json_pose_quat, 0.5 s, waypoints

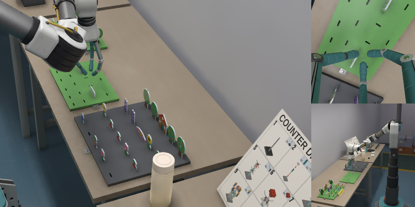R 525 -5 80, 4 3 -100, 99 -11 4, 19, tips 0 -16 199, 14 8 200, -14 8 199. Base. Camera -99 -1442 1124, 43 67 -60, 86 -50 5
{"arm": {"position": [0.525, -0.005, 0.080], "rotation": [0.002, 0.744, 0.668, 0.025], "gripper": 0.019, "thumb": [0.000, -0.016, 0.199], "index": [0.014, 0.008, 0.200], "middle": [-0.014, 0.008, 0.199]}, "base": [0.000, 0.000, 0.000]}

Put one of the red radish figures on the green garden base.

{"arm": {"position": [0.502, -0.213, 0.073], "rotation": [-0.002, 0.744, 0.668, 0.005], "middle": [-0.014, 0.008, 0.200]}}
